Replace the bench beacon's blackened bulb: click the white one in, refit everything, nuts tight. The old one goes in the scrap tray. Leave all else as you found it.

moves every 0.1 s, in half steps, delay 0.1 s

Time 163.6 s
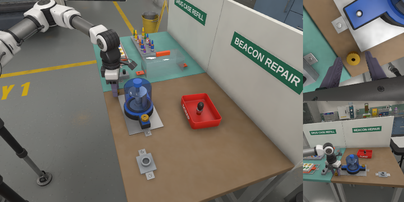C542 R461631409500600500506500400046e390567463

R500500500500500500473
hold
hold
hold
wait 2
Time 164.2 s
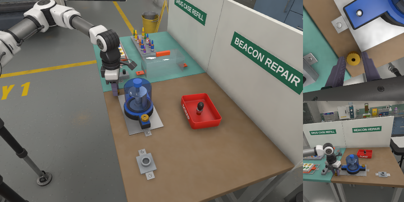C542 R461631409500600500506500400026e390567463

hold
hold
hold
R500500500500500500490
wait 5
R500486500500492500500
R502470500500482500500
R502452500500474500500
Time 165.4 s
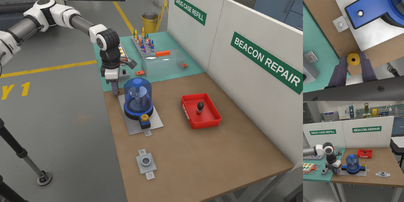C542 R461628409500600500513500401026e390565463

R500442500500468500500
R504440501500464500500
R508444499500462500500
R517452494500462500500
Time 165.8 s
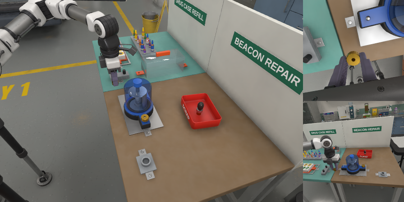C542 R462617409500600500535500406026e389560462

R527462492500462500500
R540478489500464500500
R548488489500464500500
R555496485500464500500
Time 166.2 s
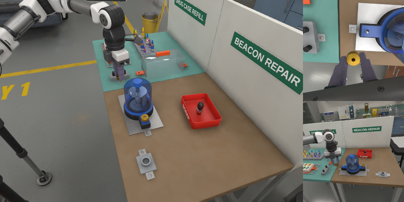C542 R470610407500600500562500422026e396553457

R555500485500466498500
R546504488502474498500
R532502490500482498500
R517500494500490500500
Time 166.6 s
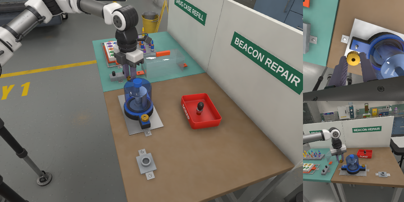C542 R479610404500600500576500435026e403552453

R506500499500496500500
R500500500
hold
R498502500
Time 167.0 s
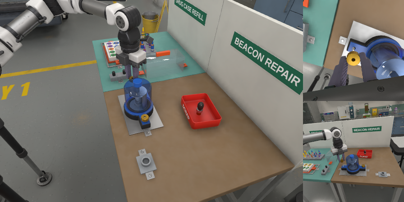C542 R480610404500600500578500437026e404552451

R498510500500494500500
R498520500500486500500
R498524500500478500500
R500524500500472500500e502510502
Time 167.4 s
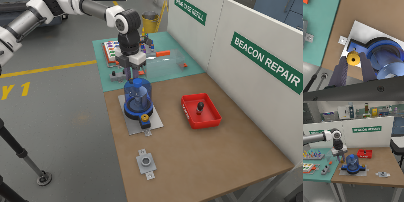C542 R480614404500600500583500445026e404553452

R500520500500472500500
R500518500500478500500
R500518500500488500500
R500520500
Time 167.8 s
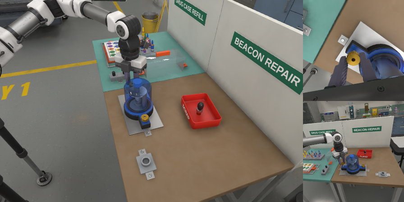C542 R480618404500600500591500459026e405554452

R500520500
R500520500
R500512500
hold
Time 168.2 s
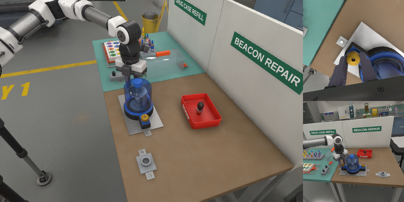C542 R480622404500600500591500459026e405556452

hold
R498504500500544500500
R498504500500588500500
R498504500500606500500
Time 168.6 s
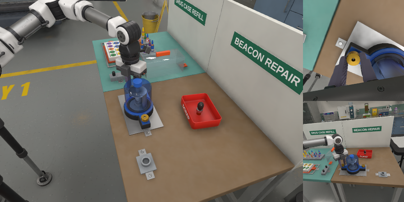C542 R480622404500600500580500441026e405557453

R498504500500606502500
R498504500500608502500
R498504500500608502500
R498504500500608502500
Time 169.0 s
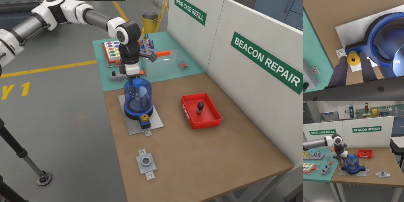C542 R480622404500600500515500401026e405561454

R498504500500608502500
R498504498500608502500
R498504498502608502500
R498504498502608502500
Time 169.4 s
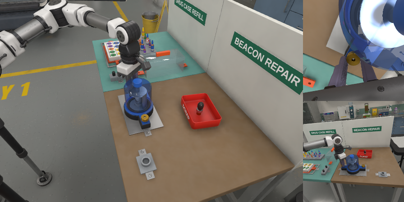C542 R480622404500600500440500420026e406565455

R498502498500608502500e504524503
R498502498500610502500
R498502498500610502500
R498502498500608502500
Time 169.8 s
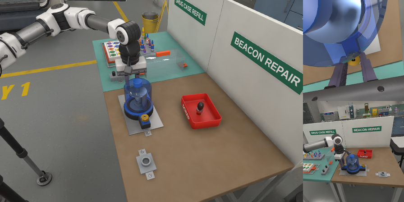C542 R480622404501600501401501487026e407569455

R498502498500608502500
R498502498500608502500
R498502498499608504500
R496502497501608504500
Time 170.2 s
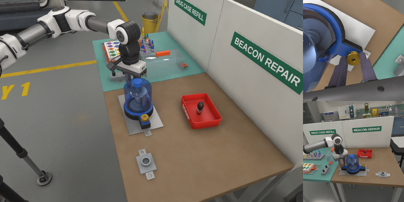C542 R480622404501600500421501561026e407572455

R496502497502608502500
R496502497500608502500
R496502497499608504500
R496502497501610504500
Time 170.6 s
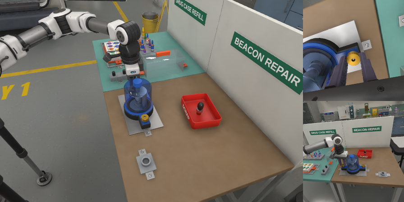C542 R481622404501600500497500600026e407574455

R496502497502602502510
R496502497500564502507
R496502497500524502500e502512500
hold
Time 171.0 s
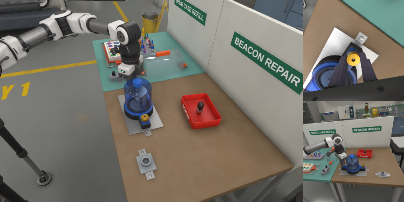C542 R480622404500600500544500590031e407575455

R500500500500494500500
R502500502500458500500
R500500502500418500500
R500500500500400500500
